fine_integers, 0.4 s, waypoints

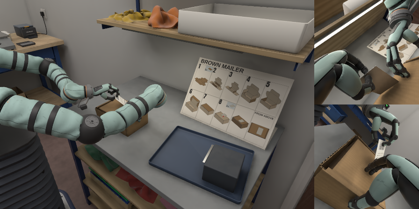R 559 -229 870, -1 24 -97, -7 97 24, 66, tips 12 -1 104, 17 77 105, 3 79 105. L 540 -132 928, 68 -23 -70, -65 24 -72, 0, tips 15 -33 91, 16 -42 92, 5 -37 53. Base. Camera 138 -919 1415, 54 66 -52, 77 -63 -1
55863,-22906,87037,1131,-31126,-3778,6571,1246,-69,10404,1745,7664,10531,341,7860,10456,54000,-13174,92847,-14589,20673,-8617,0,1450,-3338,9077,1630,-4199,9212,539,-3749,5255,0,0,0

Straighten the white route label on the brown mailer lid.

55843,-22908,86623,1107,-31093,-3564,6364,1298,50,10422,1742,7668,10531,309,7634,10539,53731,-12788,93526,-14600,20680,-8606,0,1746,-4846,8062,1924,-2723,8019,539,-3751,5245,1,2,0
